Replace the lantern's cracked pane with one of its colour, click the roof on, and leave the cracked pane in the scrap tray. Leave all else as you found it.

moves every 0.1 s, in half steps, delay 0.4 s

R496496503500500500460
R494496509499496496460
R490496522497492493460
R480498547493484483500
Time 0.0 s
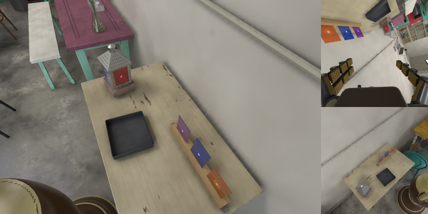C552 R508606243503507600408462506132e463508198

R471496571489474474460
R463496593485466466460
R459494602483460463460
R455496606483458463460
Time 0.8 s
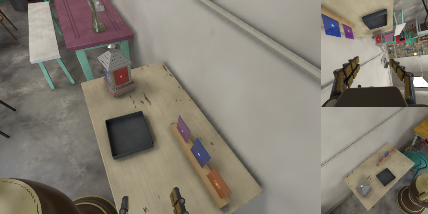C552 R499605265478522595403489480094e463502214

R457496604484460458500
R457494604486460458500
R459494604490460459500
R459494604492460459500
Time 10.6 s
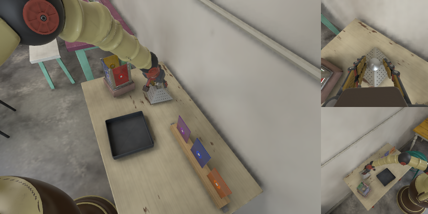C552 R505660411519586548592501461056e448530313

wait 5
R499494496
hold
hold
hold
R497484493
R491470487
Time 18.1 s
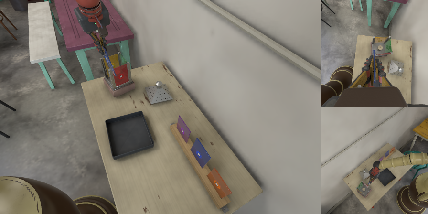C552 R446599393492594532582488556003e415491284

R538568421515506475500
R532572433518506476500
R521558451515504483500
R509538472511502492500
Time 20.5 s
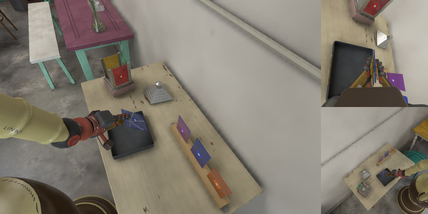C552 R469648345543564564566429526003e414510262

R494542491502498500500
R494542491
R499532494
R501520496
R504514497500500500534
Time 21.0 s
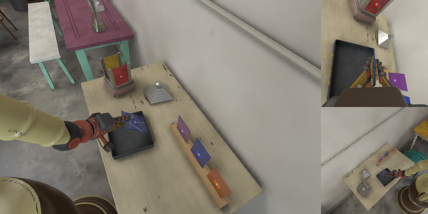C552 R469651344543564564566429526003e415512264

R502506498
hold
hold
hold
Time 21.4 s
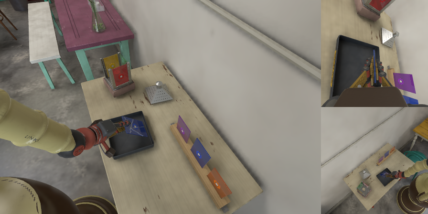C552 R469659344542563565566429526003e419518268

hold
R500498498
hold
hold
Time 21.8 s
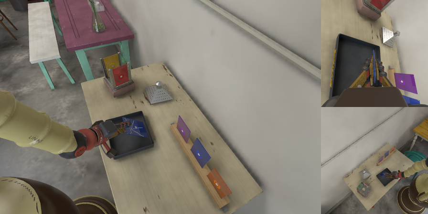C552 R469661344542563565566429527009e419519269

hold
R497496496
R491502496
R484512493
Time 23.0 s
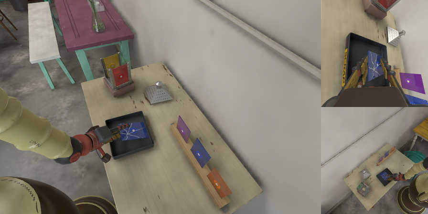C552 R464667342542563565566429527040e420523273

hold
Re503494516
hold
R498498498
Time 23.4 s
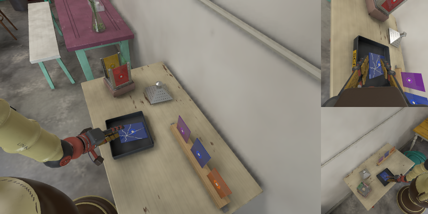C552 R457667339542563565566429526040e417522273

R495494497
R491486494
R486472492
R482444491
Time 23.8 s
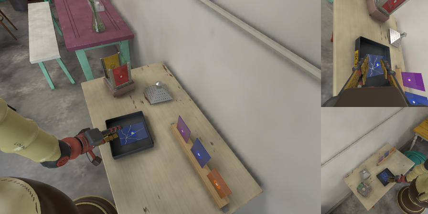C552 R457667339542563565566429526040e416521273

R490424490496502501490
R525424483487504505500
R564440475478508510500
R594458470470512516500
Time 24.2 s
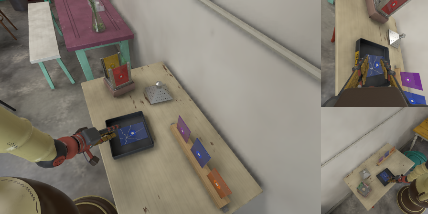C552 R455663338542563565566429527040e415519272

R602472468469514516500
R586480473474510515500
R563484478482506512500
R555484477485506509500
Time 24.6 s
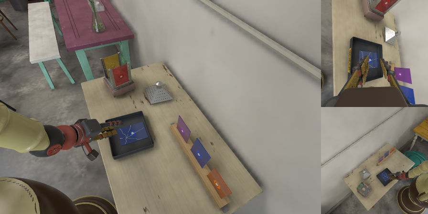C552 R462650334541572556570436532037e411506261

R553486478487506509500
R546488483491504508500
R536494487495502507500
R528494488497502505500
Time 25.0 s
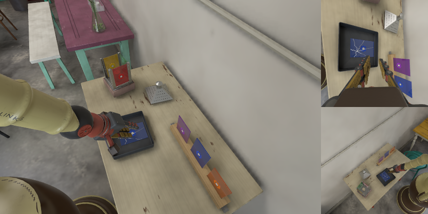C552 R478646329535584541578449537030e416500259

R522492488497502505500
R518490490497500505500
R521492492497500505500
R523494493497502505500
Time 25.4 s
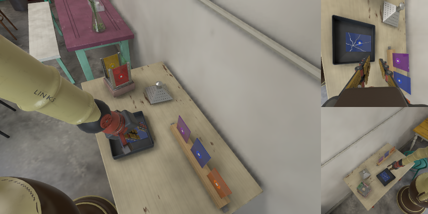C552 R487645327531588535581456538030e428492267

R521494494497502505500
R519492492497500505500
R518492490497500505500
R519494492499500504500
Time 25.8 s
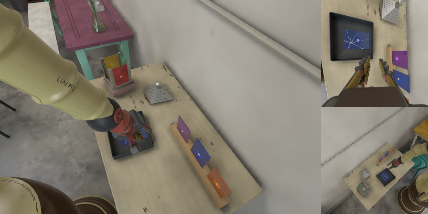C552 R491644325528590533583460539030e435488271

R519494494499500506500
R521492492499500506500
R521492492499500506500
R518494490499500506500
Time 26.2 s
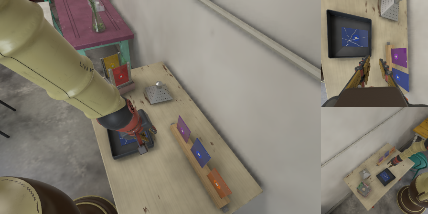C552 R495643324525592531585464539030e440486272

R517494491499500504500
R517494493499500504500
R517494491497500507500
R518494490497500507500
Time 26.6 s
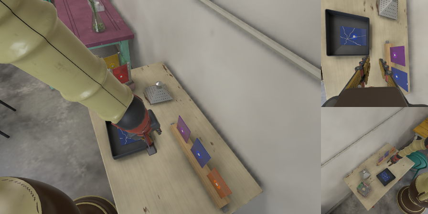C552 R500642323520593530586469540030e443487271

R518494490499500506500
R537490489500498510500
R569484478502496520500
R596480469505494526500
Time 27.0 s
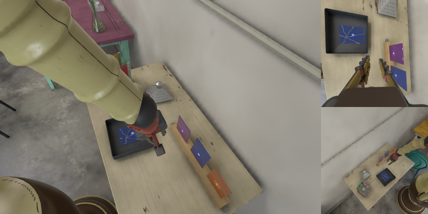C552 R503642322516594529587472540030e445488270

R605478465508492529500
R600478468512492528500
R592478472513492526500
R571482476512492520500
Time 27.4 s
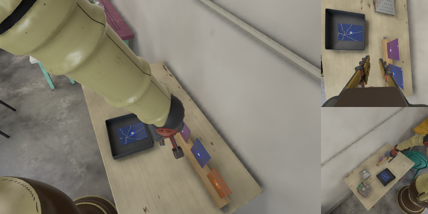C552 R512640320508595529589480541030e451491268

R548486485511494512500
R525490491507498507500
hold
hold
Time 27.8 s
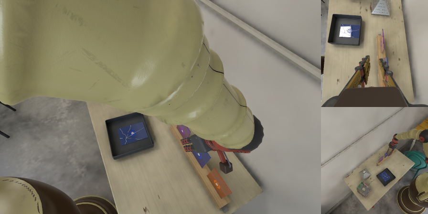C552 R536636312484592536589498546030e469502263

R498496500500500498500
hold
R500498498
hold
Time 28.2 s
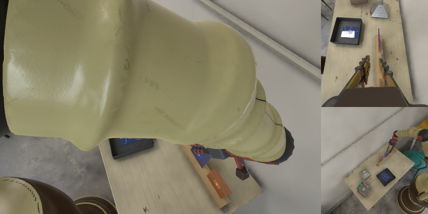C552 R541635311478589539588500548030e476507260

hold
R498498498
hold
hold
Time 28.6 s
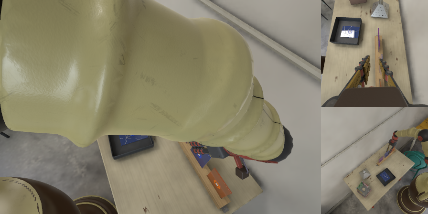C552 R541635311479590539588500548030e475507261

hold
R506504501
R516514507
R525534512500502502500
R529548515
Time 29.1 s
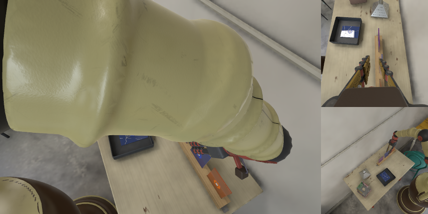C552 R541635311479590539588500548030e476507261

R518554509502502500500
R506548501502502498470
R497536496
R495526497
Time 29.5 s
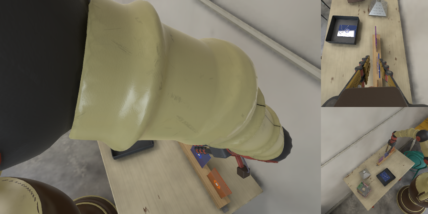C552 R545640313478590539588501547030e479512262

R497512496
hold
hold
hold
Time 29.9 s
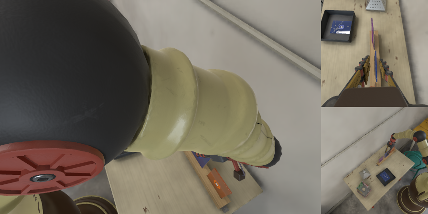C552 R546650315479589539588500547030e484519264

hold
hold
hold
hold
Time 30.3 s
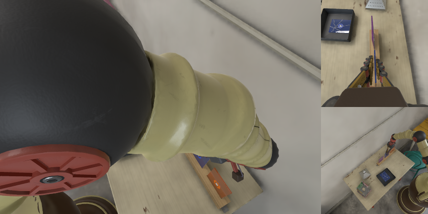C552 R546652314479589539588500547008e485520264

R500494500
hold
R498494498
hold
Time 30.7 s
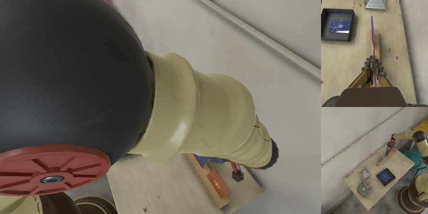C552 R546652314479590539588500547003e485520264

hold
hold
hold
hold
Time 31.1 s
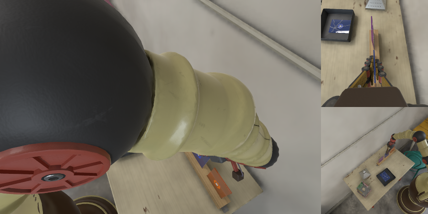C552 R546651315479590539588500547003e485520264

hold
hold
Re505516503
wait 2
R500480498
R497466496
R495438495
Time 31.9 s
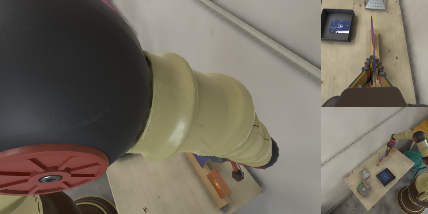C552 R546652315479590539588500547003e485520264

R489416494
R475400487e461452487
R454402482502500498500e448440484
R437414500510502488500e428428483
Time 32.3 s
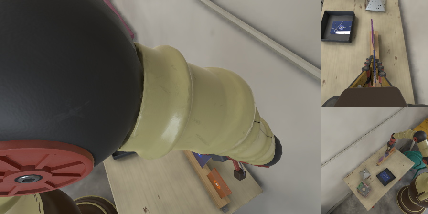C552 R546647315479590539588500547003e483518263

R425426525516504479500
R420442550523506471500
R423450566528508464500
R428458569527508462500
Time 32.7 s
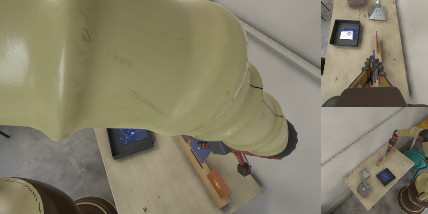C552 R541630313481590540589498546003e473506260

R427462567526508464500
R427464567524510467500
R426466569521510470500
R422466570515510473500
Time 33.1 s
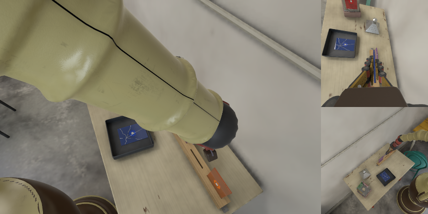C552 R524617324505583556587468538003e451489257

R420468570510510478500
R422472570507510484500
R426474569504510489500
R425478567497512494500
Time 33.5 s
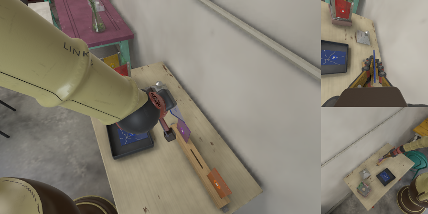C552 R509610339528569567578443525003e434481258

R422478570491512498500
R416480571491510504500
R412484574489508508500e469502528
R411484576488504512500e476500535
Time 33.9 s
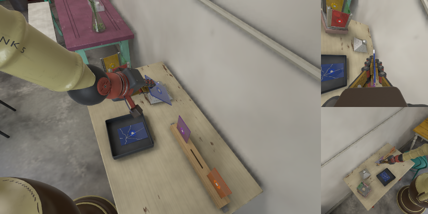C552 R493605354541563566573434517003e422479262

R404484584487498519500e481502540
R390486595485492527500e463580489
R372490608484484536500e462622481
R350488619482476546500e473620495
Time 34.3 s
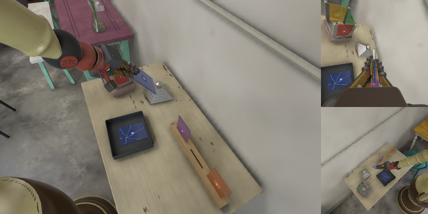C552 R480602366545567558575436516003e413478265

R334478630480466557500
R330494633476456568500
R342520632474448576500e533584585
R371518621471444581500e536658560
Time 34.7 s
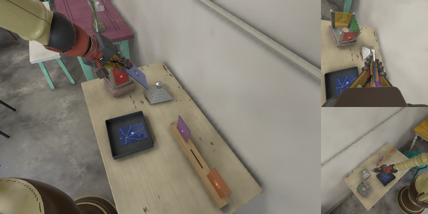C552 R471603377543572554578440518003e410481268

R368520589458436588500
R364520553441436585500
R389536507428444569500
R433558472428460547500
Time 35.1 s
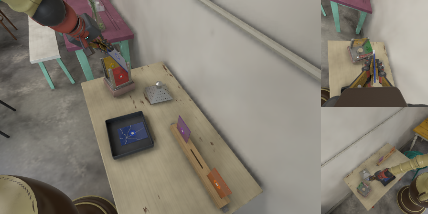C552 R450599398524574563583451526003e409477278

R483548463e520634529
Re500604490
Re491588473
Re492590477
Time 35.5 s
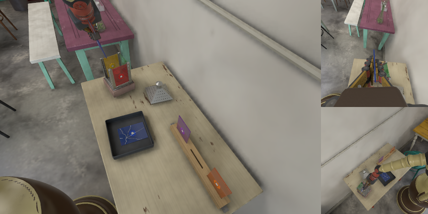C552 R429597415475579556582486556003e415486289

Re492594481
R500502502e492594481
Re492592477
hold
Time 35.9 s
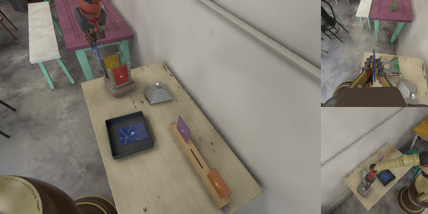C552 R429601411468585542580500561003e418491295

hold
R506496501
R516500509
R525506515498500502500
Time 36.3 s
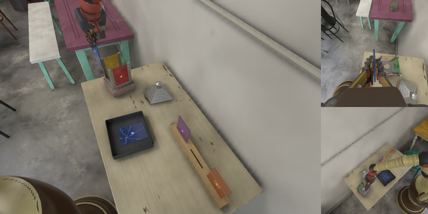C552 R430602412468585541579500561003e419492296

R530508517
R520510510
R506510501
R499510494
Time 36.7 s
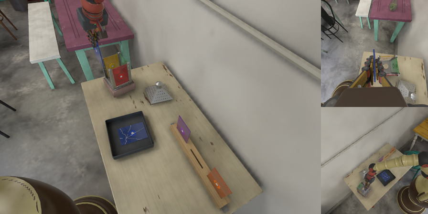C552 R432602413468585542580500561003e420493297

R498508492
R501506494
R503506493
R499506496496500499500
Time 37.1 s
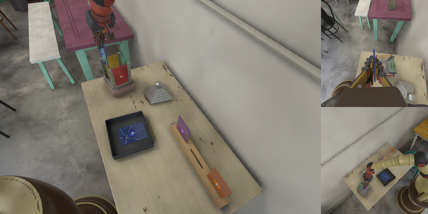C552 R436605416467585541580501561003e423496300

R496506501495500497500
R493508503493500493500
R491508504493500493500
R491506506493500495500
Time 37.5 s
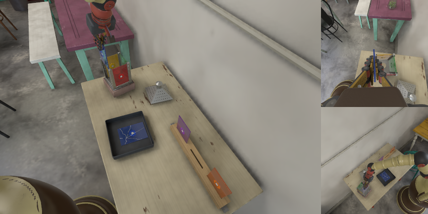C552 R436607415467585541580501561003e423497301

R493504505493500497500
R494502503
Re501504516
Re502500512
